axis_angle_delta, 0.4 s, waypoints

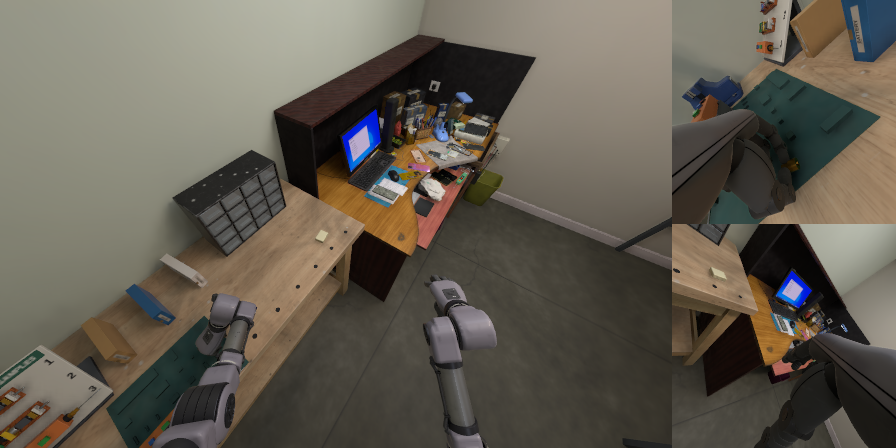R 445 -337 1108, 8 -22 -97, 100 -2 9, 96, tips 15 -12 123, 26 105 124, 5 106 125, -16 106 122, -40 102 103. L 440 413 885, 0 0 -100, 66 -75 0, 0, tips 16 -36 108, 22 -55 110, 5 -44 70, -11 -40 61, -27 -37 55. Base. Camera 235 -7 1804, 61 -6 -79, -9 -100 0

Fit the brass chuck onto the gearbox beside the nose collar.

right thumb: 0.0 0.0 0.0; index: 0.0 0.0 0.0; ring: 0.0 0.0 0.0
left position: 0.0 0.0 0.5; gripper: 0.0; thumb: 0.2 -1.6 -0.9; index: -0.1 1.6 -1.0; middle: 0.0 0.0 -0.4; ring: 0.0 -0.1 -0.4; little: 0.0 -0.1 -0.2
base: 0.0 0.0 0.0
